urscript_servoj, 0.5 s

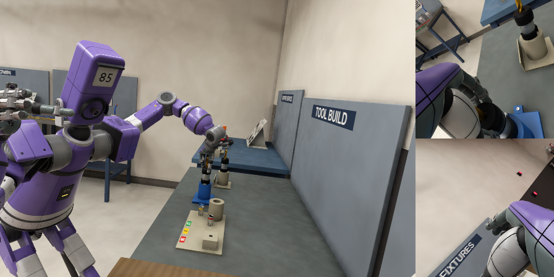R joints 76 47 21 142 29 -86 104, 458 -337 495, 92 39 10, 35 -89 28, 96, tips 15 -12 123, 21 106 124, 4 106 125, -13 107 122. L joints 18 126 -5 99 -78 95 -36, 364 528 163, 0 -1 -100, 71 -70 0, 38, tips 15 -20 125, 24 -72 125, 6 -73 125, -10 -43 56. Torso joints 330. Base. Camera 915 -634 550, -43 89 -18, 89 45 10
servoj([1.3278, 0.8200, 0.3615, 2.4837, 0.4986, -1.5046, 1.8212]) # right
rq_move(0) # right
set_thumb([0.015, -0.012, 0.123]) # right
set_index([0.021, 0.106, 0.124]) # right
set_middle([0.004, 0.106, 0.125]) # right
set_ring([-0.013, 0.107, 0.122]) # right
servoj([0.3101, 2.2057, -0.0885, 1.7347, -1.3626, 1.6573, -0.6231]) # left
rq_move(155) # left
set_thumb([0.015, -0.020, 0.125]) # left
set_index([0.024, -0.072, 0.125]) # left
set_middle([0.006, -0.073, 0.125]) # left
set_ring([-0.010, -0.043, 0.056]) # left
set_torso([0.330])
set_base([0.000, 0.000, 0.0000])

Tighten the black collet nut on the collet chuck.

servoj([1.3291, 0.8204, 0.3591, 2.4828, 0.4976, -1.5046, 1.8216]) # right
servoj([0.8619, 2.1845, -0.5183, 2.1113, -1.8069, 1.2301, -1.3214]) # left
rq_move(194) # left
set_thumb([0.015, -0.027, 0.123]) # left
set_index([0.024, -0.069, 0.125]) # left
set_middle([0.006, -0.069, 0.125]) # left
set_ring([-0.010, -0.042, 0.056]) # left
